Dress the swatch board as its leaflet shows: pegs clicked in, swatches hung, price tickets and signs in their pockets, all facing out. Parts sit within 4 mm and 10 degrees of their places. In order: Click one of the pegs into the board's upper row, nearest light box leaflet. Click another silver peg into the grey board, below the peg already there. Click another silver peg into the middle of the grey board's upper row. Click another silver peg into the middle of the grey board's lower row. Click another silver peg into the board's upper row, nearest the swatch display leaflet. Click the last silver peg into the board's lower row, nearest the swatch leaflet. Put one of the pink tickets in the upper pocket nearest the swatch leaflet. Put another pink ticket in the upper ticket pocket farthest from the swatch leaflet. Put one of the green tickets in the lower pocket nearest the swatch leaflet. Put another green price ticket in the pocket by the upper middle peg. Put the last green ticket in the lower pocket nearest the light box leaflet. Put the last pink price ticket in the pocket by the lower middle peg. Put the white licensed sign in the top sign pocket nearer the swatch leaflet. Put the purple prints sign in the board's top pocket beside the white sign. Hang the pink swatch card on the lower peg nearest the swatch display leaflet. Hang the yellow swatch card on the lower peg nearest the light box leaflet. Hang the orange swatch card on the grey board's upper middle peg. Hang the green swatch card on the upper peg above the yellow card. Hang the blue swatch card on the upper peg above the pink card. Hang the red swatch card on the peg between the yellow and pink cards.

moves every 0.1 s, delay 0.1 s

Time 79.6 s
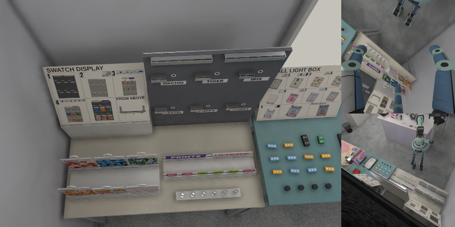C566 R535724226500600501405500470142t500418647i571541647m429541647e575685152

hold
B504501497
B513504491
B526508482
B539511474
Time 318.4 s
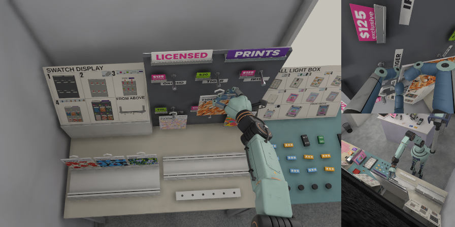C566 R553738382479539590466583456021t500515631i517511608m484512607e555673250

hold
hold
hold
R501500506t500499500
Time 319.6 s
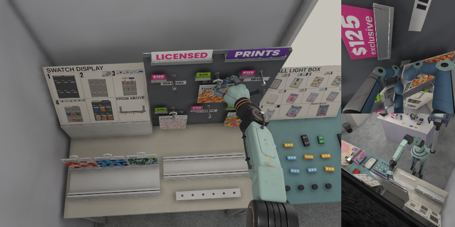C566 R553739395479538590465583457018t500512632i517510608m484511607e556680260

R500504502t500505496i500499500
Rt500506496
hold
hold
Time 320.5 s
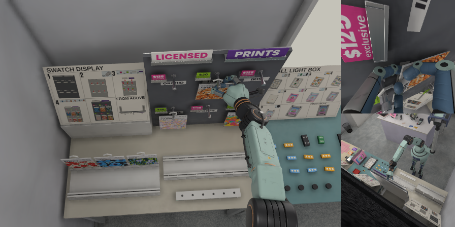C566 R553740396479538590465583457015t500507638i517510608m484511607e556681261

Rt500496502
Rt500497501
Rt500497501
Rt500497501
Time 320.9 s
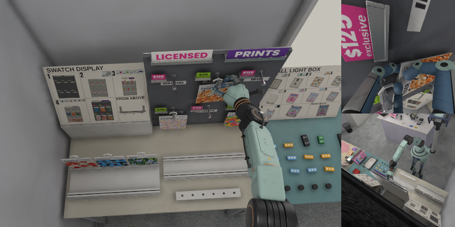C566 R553740396479538590465583457012t500503639i517510608m484510607e556681261

hold
Rt500497501
Rt500497501
R501500501500500499500t500495503
R503497501503501495500
R506493501506502491500t500496503
R508490500507502489500t500496502
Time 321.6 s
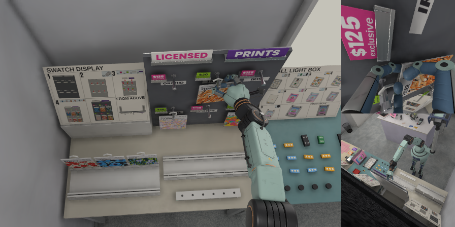C566 R554738396483535592470587461011t500502639i517510608m484510607e556680260

R509490500508502488500t500497501
R509491498508502489500t500499499
R508492496506502492500t500502497
R505495492503501495500t500505496
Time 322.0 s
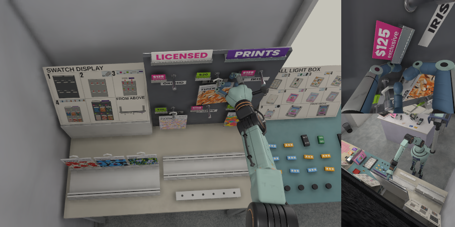C566 R558734395490527596483594471010t500501639i517510608m484510607e555678258

R502498487t500506496
R501499481t500505496
R500500474t500504497
R498501464500500501500
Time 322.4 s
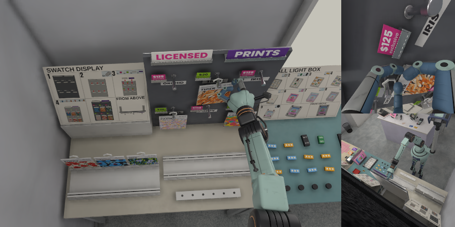C566 R559734386491526596485595472015t500507634i517510608m484510607e555673252

R495503456t500502499
R485508454498500501500t500501499
R475514459497499502500
R466519465497499503500
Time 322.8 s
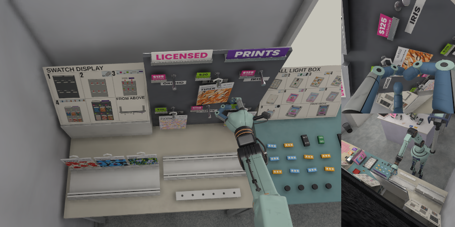C566 R552737367490528596483594471016t500509633i517510608m484510607e552666239

R461521472497499504500
R457524476496499504500
R456524481496499503500
R456524484497499503500
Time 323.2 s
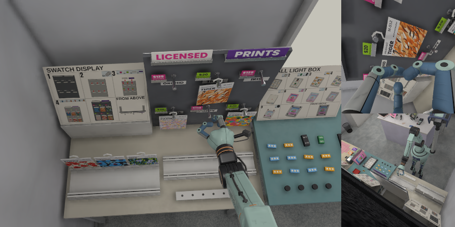C566 R534747356488532594478592466016t500509633i517510608m484510607e547665237

R455525485497499503500
R455526487497499503500
R455527488497499504500
R456528490497499504500
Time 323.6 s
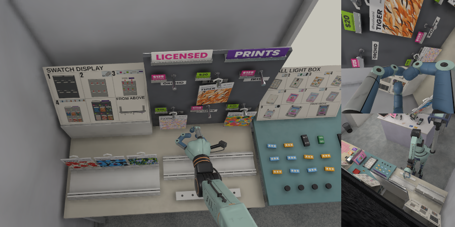C566 R514759350485535592474589462016t500509633i517510608m484510607e539668242

R457528490497498503500
R457529491497498503500
R457532491497499504500
R460534492497499504500
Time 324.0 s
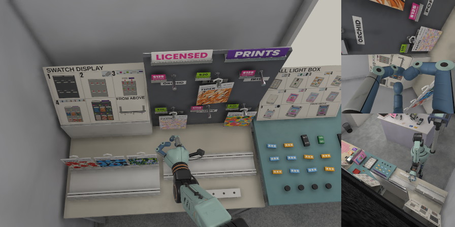C566 R495772346482538591470585458016t500509633i517510608m484510607e528674249

R463537493497499503500
R467541493497499503500
R472543494497499503500
R481542496
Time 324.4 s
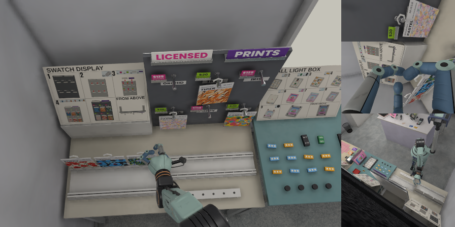C566 R480790343479542588466582454016t500509633i517510608m484510607e516686257

R489539498499499501500
R495531499
R499521499
R500510499
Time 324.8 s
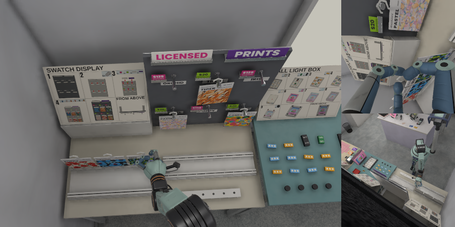C566 R477804343478542588466581453016t500509633i517510608m484510607e510696263

hold
hold
Rt500496503
Rt500489508
hold
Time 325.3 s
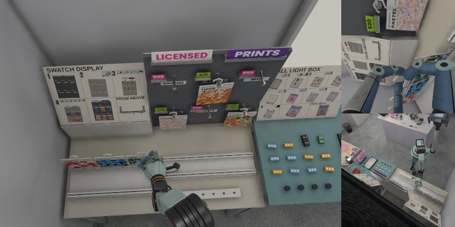C566 R476805343478542588466581453013t500505635i517510608m484510607e510697264

hold
hold
hold
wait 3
R499505504
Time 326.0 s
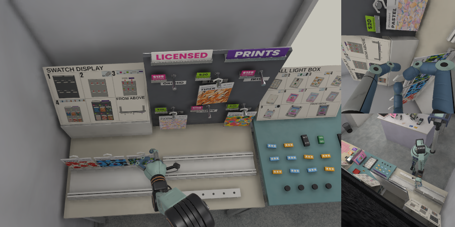C566 R477805343478542588466581453011t500498640i517510608m484510607e510697264

R498512509500501500500
R497519509501501501500
R496523507
R496521506
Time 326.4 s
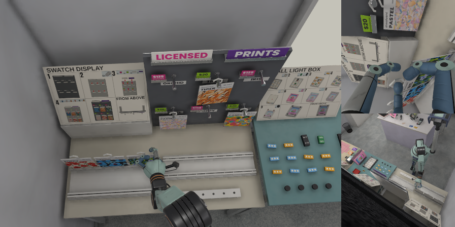C566 R475811346478541588465581453011t500498640i517510608m484510607e507705268

R497515504
R499507502
hold
hold
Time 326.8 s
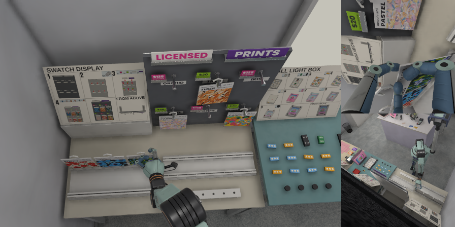C566 R474816347478541589465581454011t500498640i517510608m484510607e506709269

hold
Rt500515490
Rt500517488
Rt500515489
Rt500508492
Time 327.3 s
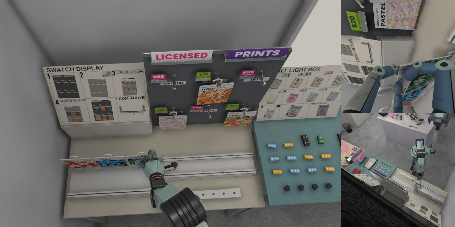C566 R474816347478541589465581454018t500511632i517510608m484510607e506709269

Rt500507492
Rt500509491
Rt500510490
Rt500511488
Rt500511488
Rt500511488
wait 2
R500494500
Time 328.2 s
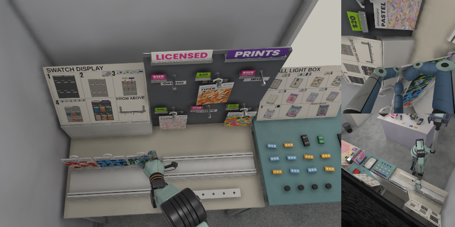C566 R475816347478541588465581454020t500514631i517511608m484511607e506708269

R500486500
R500480501
R500475501
R503469501
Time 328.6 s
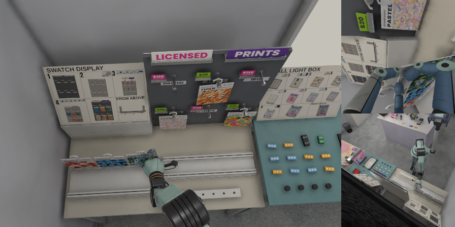C566 R475808347478541589465581454021t500514631i517511608m484512607e508702266

R507464501
R517460502
R527459503
R534463503
